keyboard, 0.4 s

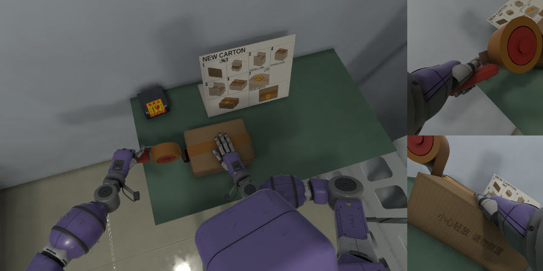R 87 942 248, -22 88 41, -27 -46 84, 30, tips 54 104 75, 27 144 96, 4 155 100, -17 147 95. L -279 857 232, -4 92 39, -9 39 -92, 0, tips 63 -96 79, 21 -38 76, 4 -39 70, -12 -41 65. Base. Camera 987, 0 94 35, 100 0 0

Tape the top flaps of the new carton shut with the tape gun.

R> x2 thumb 2 -1 0 ring 0 -2 2 L> d21 r37 w3 k3 q1 j11
